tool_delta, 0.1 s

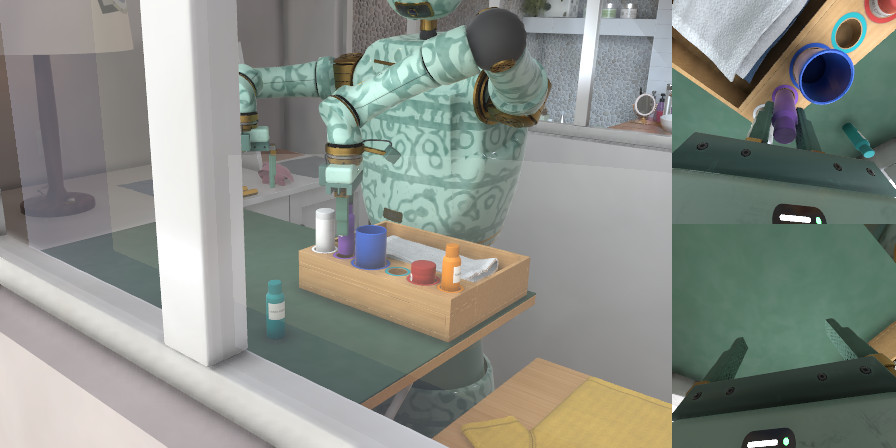R -198 367 1482, 0 100 0, 100 0 9, 110. L 20 382 1218, 1 100 1, -21 1 -98, 29. Base. Camera 517, 0 30 95, 100 -1 0

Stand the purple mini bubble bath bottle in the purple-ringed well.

R500500500500500500499 L500500500500500500497 B500500500
